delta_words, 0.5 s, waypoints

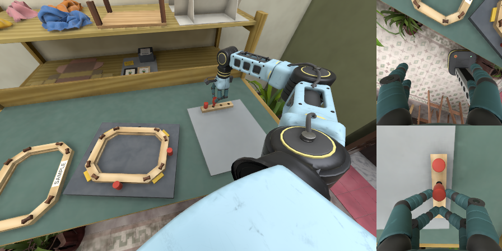R 164 480 571, 0 100 0, -25 0 97, 18, tips 18 -17 130, 19 17 131, -19 5 127, -19 -6 127. L -472 325 -94, 0 100 0, 78 0 62, 112, tips 19 66 131, 19 -66 131, -19 -66 131, -19 66 131. Base. Head -39 52. Camera 1428, 0 79 62, 100 0 0

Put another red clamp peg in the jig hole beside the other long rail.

R up 55 tipaway 0 close 14t500522490i500466481m500479487r500521487 L right 0 tipaway 0 B500500500
